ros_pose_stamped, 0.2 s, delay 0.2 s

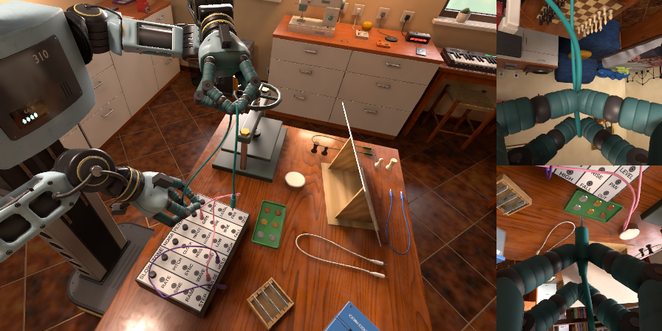R 466 -61 1049, 50 40 -77, -51 85 10, 4, tips 18 -7 130, 19 13 130, -19 3 130, -19 -6 130. L 550 -9 1282, 44 -74 -51, 86 51 0, 0, tips 19 4 110, 19 -7 110, -19 -7 129, -19 7 129. Base. Camera 658 -338 1520, -16 67 -72, 96 28 5
right_pose: {position: {x: 0.4665, y: -0.0612, z: 1.0489}, orientation: {x: -0.235, y: 0.911, z: 0.137, w: 0.312}}
right_gripper: {position: 0.0038}
right_thumb: {thumb_x: 0.0184, thumb_y: -0.0075, thumb_z: 0.1296}
right_index: {index_x: 0.0186, index_y: 0.0125, index_z: 0.1303}
right_middle: {middle_x: -0.0186, middle_y: 0.0034, middle_z: 0.1301}
right_ring: {ring_x: -0.0186, ring_y: -0.0059, ring_z: 0.1303}
left_pose: {position: {x: 0.5502, y: -0.0085, z: 1.2824}, orientation: {x: 0.428, y: 0.755, z: -0.245, w: 0.433}}
left_gripper: {position: 0.0000}
left_thumb: {thumb_x: 0.0186, thumb_y: 0.0035, thumb_z: 0.1101}
left_index: {index_x: 0.0186, index_y: -0.0066, index_z: 0.1099}
left_middle: {middle_x: -0.0186, middle_y: -0.0066, middle_z: 0.1292}
left_ring: {ring_x: -0.0186, ring_y: 0.0069, ring_z: 0.1293}
base: {forward: 0.0000, left: 0.0000, turn_left: 0.000}

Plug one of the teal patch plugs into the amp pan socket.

right_pose: {position: {x: 0.4753, y: -0.0346, z: 1.0375}, orientation: {x: -0.250, y: 0.905, z: 0.138, w: 0.314}}
right_gripper: {position: 0.0000}
right_thumb: {thumb_x: 0.0184, thumb_y: 0.0156, thumb_z: 0.1155}
right_index: {index_x: 0.0186, index_y: -0.0264, index_z: 0.1013}
right_middle: {middle_x: -0.0186, middle_y: -0.0323, middle_z: 0.0998}
right_ring: {ring_x: -0.0186, ring_y: 0.0307, ring_z: 0.1009}
left_pose: {position: {x: 0.5430, y: 0.0087, z: 1.2739}, orientation: {x: 0.428, y: 0.755, z: -0.245, w: 0.433}}
left_thumb: {thumb_x: 0.0186, thumb_y: -0.0112, thumb_z: 0.0970}
left_index: {index_x: 0.0186, index_y: 0.0150, index_z: 0.0870}
left_middle: {middle_x: -0.0186, middle_y: -0.0028, middle_z: 0.1277}
left_ring: {ring_x: -0.0186, ring_y: 0.0028, ring_z: 0.1276}
base: {forward: -0.0001, left: -0.0001, turn_left: 0.000}
